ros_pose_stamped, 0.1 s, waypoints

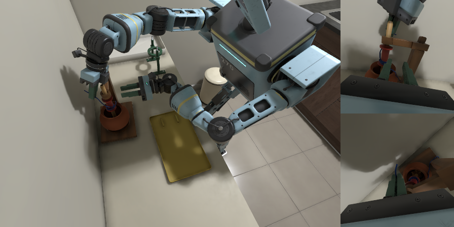R 758 -112 250, 43 8 -90, -59 -73 -35, 3. L 636 -125 196, 96 -27 -4, -27 -96 0, 30. Base. Camera 716 418 765, -30 -49 -82, -88 48 3
right_pose: {position: {x: 0.7576, y: -0.1119, z: 0.2499}, orientation: {x: -0.910, y: 0.349, z: -0.189, w: 0.118}}
right_gripper: {position: 0.0025}
left_pose: {position: {x: 0.6359, y: -0.1249, z: 0.1962}, orientation: {x: 0.714, y: -0.098, z: 0.687, w: 0.093}}
left_gripper: {position: 0.0300}
base: {forward: 0.0000, left: 0.0000, turn_left: 0.000}

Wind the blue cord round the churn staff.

right_pose: {position: {x: 0.7541, y: -0.1223, z: 0.2478}, orientation: {x: -0.826, y: 0.517, z: -0.167, w: 0.152}}
right_gripper: {position: 0.0000}
left_pose: {position: {x: 0.6674, y: -0.1429, z: 0.1927}, orientation: {x: 0.712, y: -0.098, z: 0.689, w: 0.094}}
base: {forward: 0.0000, left: -0.0003, turn_left: 0.000}
